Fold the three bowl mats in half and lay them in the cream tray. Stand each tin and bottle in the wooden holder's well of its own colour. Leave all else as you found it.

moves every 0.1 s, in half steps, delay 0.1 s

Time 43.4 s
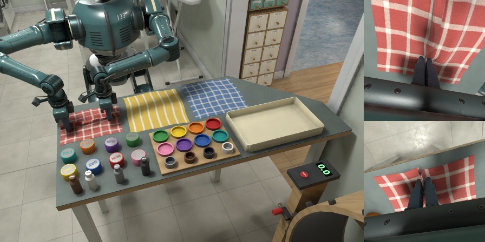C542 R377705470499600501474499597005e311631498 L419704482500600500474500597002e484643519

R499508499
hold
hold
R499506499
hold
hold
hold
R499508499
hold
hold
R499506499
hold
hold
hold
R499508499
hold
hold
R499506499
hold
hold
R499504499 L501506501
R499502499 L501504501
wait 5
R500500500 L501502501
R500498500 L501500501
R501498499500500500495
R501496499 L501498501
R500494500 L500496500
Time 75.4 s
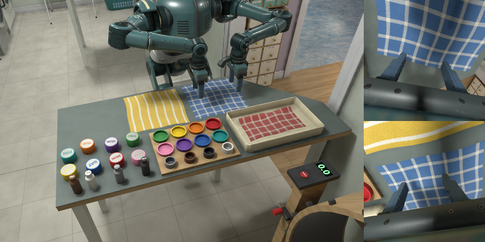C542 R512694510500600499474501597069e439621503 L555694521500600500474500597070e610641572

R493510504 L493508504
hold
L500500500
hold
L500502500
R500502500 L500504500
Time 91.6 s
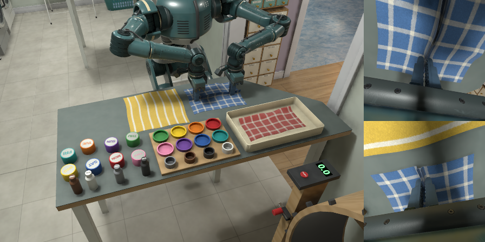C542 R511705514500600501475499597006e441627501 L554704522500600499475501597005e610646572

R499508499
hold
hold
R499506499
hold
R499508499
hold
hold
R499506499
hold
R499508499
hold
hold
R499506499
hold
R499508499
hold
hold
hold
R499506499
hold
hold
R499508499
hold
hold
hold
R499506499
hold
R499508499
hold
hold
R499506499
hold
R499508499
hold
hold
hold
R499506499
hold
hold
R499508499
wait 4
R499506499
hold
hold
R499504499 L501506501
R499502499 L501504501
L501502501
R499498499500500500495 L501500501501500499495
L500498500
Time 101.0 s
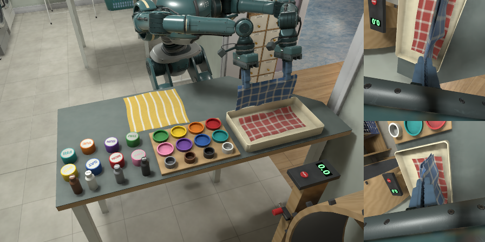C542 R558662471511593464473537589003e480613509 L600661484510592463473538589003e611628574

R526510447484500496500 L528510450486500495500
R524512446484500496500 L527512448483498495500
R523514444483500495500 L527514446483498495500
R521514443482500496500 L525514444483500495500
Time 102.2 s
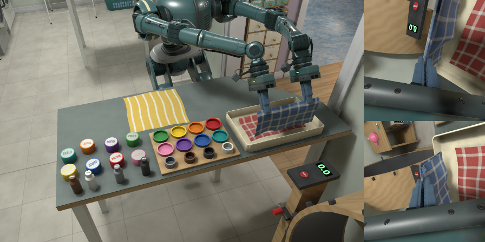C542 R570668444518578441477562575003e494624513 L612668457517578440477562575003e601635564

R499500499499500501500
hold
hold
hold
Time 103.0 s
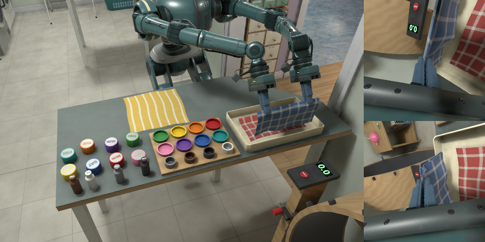C542 R570668444518578440477562575003e494624513 L612668457517578440477563575003e601635564

hold
hold
hold
hold
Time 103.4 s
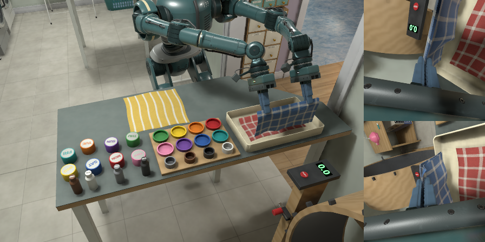C542 R570668444518578440477562575003e494624513 L612668457517578440477563575003e601635564

R499506499 L501504501
R499510499 L501510501499498499500
R497516500499500499500 L501516501
R497520500 L500520500
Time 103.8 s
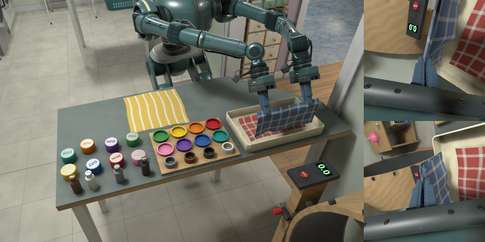C542 R570670445518578440477563574003e494625513 L612670457518578440477563574003e602637565

R497524503 L500524503e506506503
R497528503 L499526504e509508508
R496528504 L497524506e509510508
R496524507 L499524507e510510507
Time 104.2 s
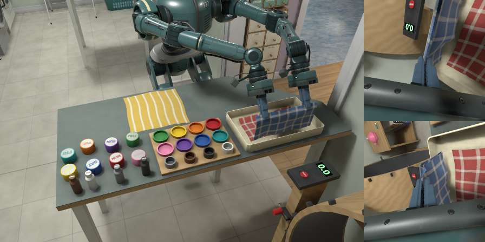C542 R570676445518578440477563574003e492627512 L612675458518578440477563574003e603638566

R495522511501500501500 L497522511501500499500e512508511
R493520516504500501500 L496520518503500500500
R493518519 L495520520504500501500
R492518520504500501500 L495520523504500501500
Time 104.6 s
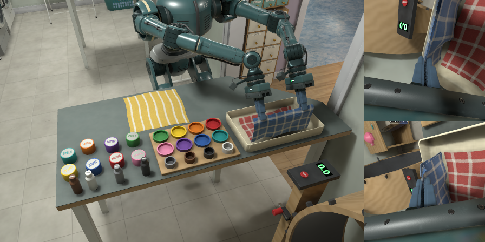C542 R569680449518579442477561576003e490627510 L611679461518579441477562575003e606640568

R492518520 L495518523506500500500
R493516521504502501500 L495516523504500501500
R492516520506502503500 L493516521504500501500
R493516521 L495518523504498501500
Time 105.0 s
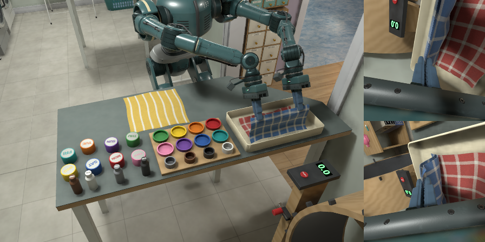C542 R567684453517581444477558578003e488627509 L610683466517581443477559577003e610642572

R493518521504500501500 L495518523507500501500
R493518521506500503500 L496518521507500501500
R492520520506500503500 L495518520506500503500
R493520519506500503500 L495520520506500503500
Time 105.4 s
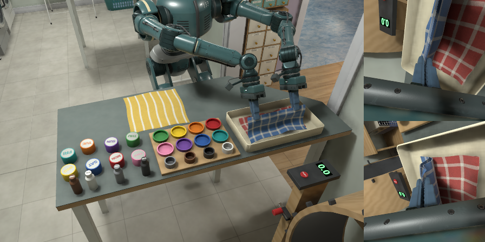C542 R566688458516583447476555580003e487627508 L608687471516583447476555580003e612643574

R493520519507500501500 L495520520507500501500
R493520519507500501500 L495520520507500501500
R493520519506500503500 L496520518507500501500
R495520517506500503500e500500500 L496522518507498501500
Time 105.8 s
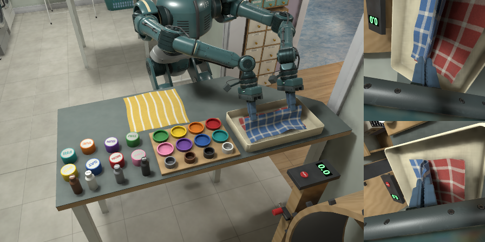C542 R565692462515586452475551582003e485628507 L607692475515586451475551582003e613644575

R493522516506500503500 L495524517507498501500
R493522516507500501500 L496522516507500501500
R495522514509500503500 L498520514507500501500
R497518511506500503500 L499518513506500503500
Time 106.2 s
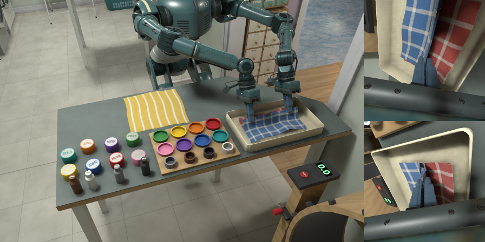C542 R563697466514589456474546585003e485629507 L606696479514589456474546585003e613646576

R497514509504502501500 L499514510504500501500
R497510506 L499510507503500500500
R499504501501500501500 L500506503503500500500
R499502499
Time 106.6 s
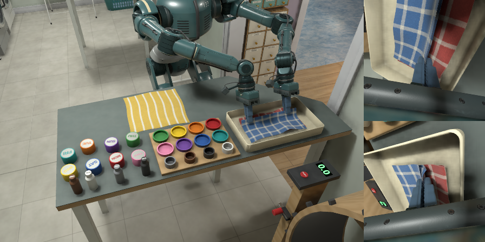C542 R563700467513590458474544586003e485631507 L605699480513590458474544586003e613647576

hold
hold
R499500499500500500515 L500498500500500500515
hold
hold
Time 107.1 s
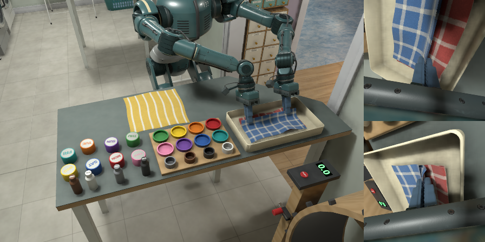C542 R563700467513590458474544586008e485631507 L606699480513590458474544586011e614647576

hold
R501498501
hold
L500500500
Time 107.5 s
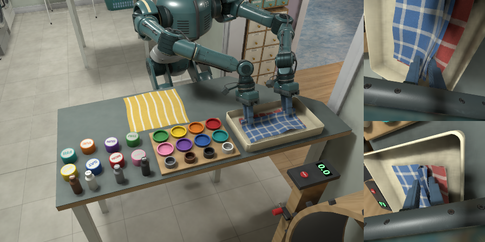C542 R563700467513590458474543586018e485631507 L606699480513590458474544586018e613647576

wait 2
R499498504 L499498504
R497492509 L497494509
R495486514 L495486514
R495482520 L493482519e513482512
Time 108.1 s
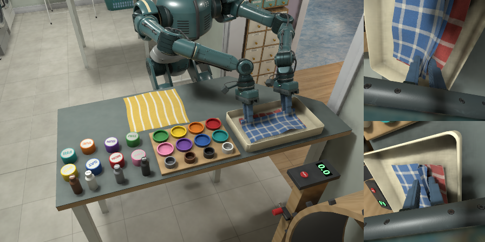C542 R562698469513590458474544586018e484629507 L605697482513590458474544586018e615646578

R495478520501500501500 L493478521501500501500e513480512
R495474523 L493474521
R495470523 L493472521503500500500
R493470521503500500503 L493470521503500500503
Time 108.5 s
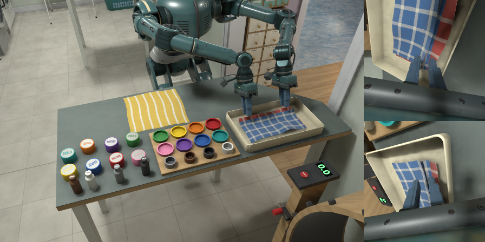C542 R561692474512590459473543586018e482625507 L603692487513590459474543586018e618642581

R493472519 L492470520504500501500
R492474520504500501503 L495472520504500501503
R491474521504500501500 L492474520503500503500
R491476521504500501504 L489476520504500501504
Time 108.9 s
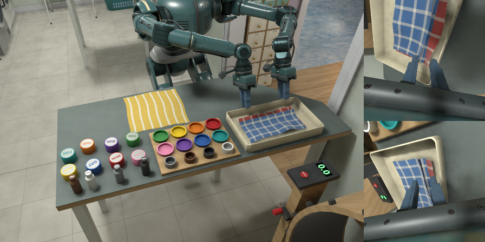C542 R559686479512591461473540587024e479621507 L602685491512591461473541587024e619639583

R486478520506500503500 L486478520504500501500
R484478520506502503504 L482480522506500503504
R481480520506500503500 L481480520507500501500
R476480522507500501505 L478480520507500501504
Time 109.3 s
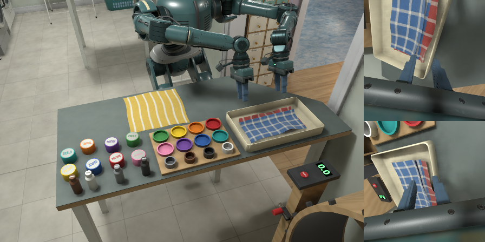C542 R556681483510593465473536589032e476617506 L598681496511593465473537589032e620637584

R474482522509500503500 L475482520509500503500
R472484520509500503504 L471482522510500504505
R469484521510500504500 L468484522510500504500
R468484519510500504503e474486498 L467484521510500501500
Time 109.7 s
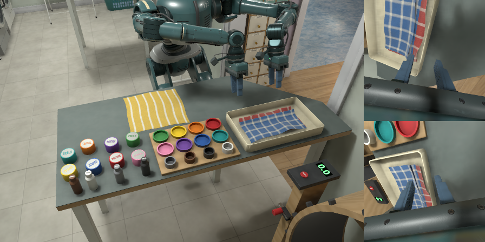C542 R550677488509595471472530591041e470615505 L592677501508595471472530591041e619635583

R471488519510500504500e476486499 L469488518510500501500
R472492518509500503500 L474492516509500503504
R478494512507500501500 L479494513507500504500
R485496507506502503500 L485494507506500503500
